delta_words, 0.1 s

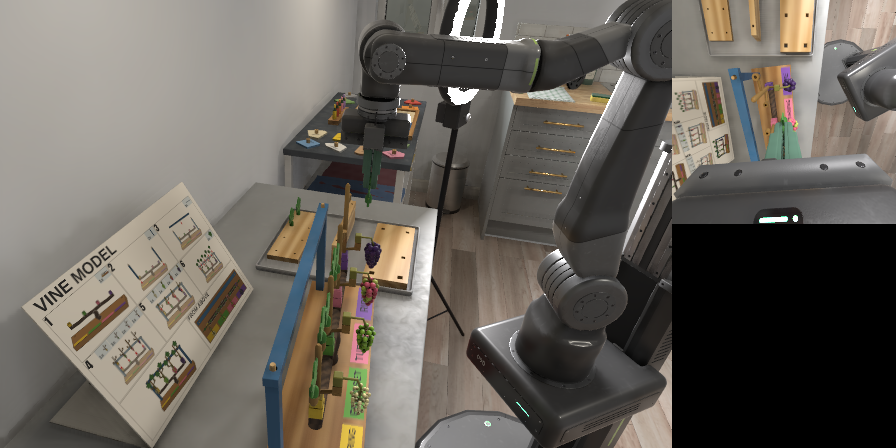R 76 337 727, -1 100 1, 99 1 -13, 2. Base. Camera 692, 2 51 86, 100 -4 0

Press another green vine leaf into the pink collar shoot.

R left 15 down 1 near 37 tipnear 1 close 2 B500500500
